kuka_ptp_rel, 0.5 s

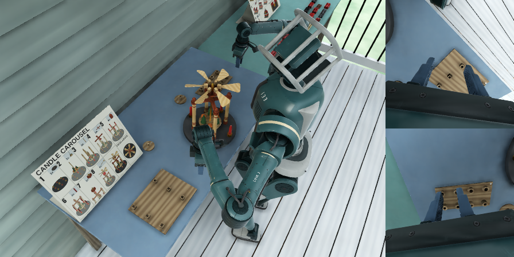R joints 105 95 -98 130 94 -96 44, 297 -382 183, 0 0 -100, 15 99 0, 28. L joints 97 82 -91 137 -85 94 -109, 298 299 183, 0 0 -100, -27 96 0, 60. Torso joints 407. Base. Camera 120 934 1249, 20 -59 -78, -95 -32 0

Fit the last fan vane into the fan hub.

END
